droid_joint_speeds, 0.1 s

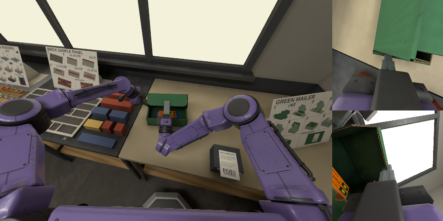R joints 98 0 45 101 -132 -145 100, 547 10 982, 93 -1 36, -36 0 93, 2. L joints 100 38 65 79 -48 -54 -50, 634 137 887, 24 -44 -86, -96 0 -27, 0. Torso joints 712. Base. Head 2 50. Camera 125 2 1424, 65 2 -76, 3 -100 0

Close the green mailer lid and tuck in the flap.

[0.01, -0.01, -0.01, 0.00, 0.02, -0.01, 0.01, 1.00, 0.00, 0.00, 0.00, 0.00, 0.00, 0.00, 0.00, 1.00, 0.000, 0.000, 0.000, 0.00, 0.00, 0.00]
